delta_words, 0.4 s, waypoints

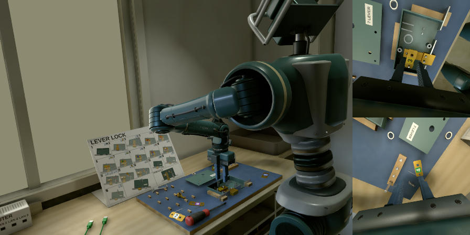R 190 440 1279, 0 100 0, -99 0 15, 35. L 161 472 1033, 1 100 0, 65 0 -76, 30. Base. Camera 550, -1 19 98, 100 7 0

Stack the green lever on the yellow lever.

R left 28 down 48 near 9 tipaway 0 open 1 L left 53 up 11 near 39 ccw 34 open 5 B499500500
